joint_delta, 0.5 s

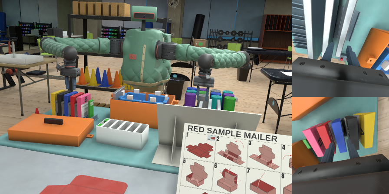R joints 93 43 -92 101 92 -89 57, 795 -178 193, 0 0 -100, 2 -100 0, 36. L joints 85 83 -83 108 90 -92 31, 652 598 198, 0 0 -100, 10 -100 0, 36. Torso joints 579. Camera 2078 763 586, -91 -32 -27, -34 94 5

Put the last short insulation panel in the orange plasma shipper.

L500499500502500500503500
